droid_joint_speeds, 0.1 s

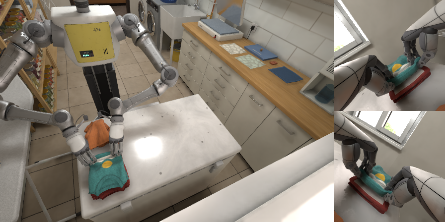R joints 43 54 -75 111 -9 -49 94, 657 -150 76, 37 17 -91, 90 17 39, 6, tips 17 40 134, 25 61 136, 7 63 136, -11 61 132. L joints 59 31 -89 102 -5 -66 103, 657 -43 77, 37 -17 -91, -90 17 -40, 6, tips 17 -41 134, 26 -62 136, 7 -64 136, -11 -63 132. Torso joints 786. Base. Camera 1083 -18 829, -58 33 -74, 41 91 9

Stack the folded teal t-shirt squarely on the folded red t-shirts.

[0.42, 0.13, -0.20, 0.19, 1.03, -0.11, -0.23, 0.68, 0.002, -0.024, 0.001, -0.021, 0.029, -0.022, -0.002, 0.019, -0.010, 0.000, 0.011, -0.007, 0.30, 0.09, -0.03, 0.17, 0.85, 0.01, -0.11, 0.67, -0.009, 0.030, -0.009, 0.003, -0.042, -0.014, 0.004, -0.018, -0.020, 0.000, 0.018, -0.014, -0.014, 0.000, 0.000, 0.00]
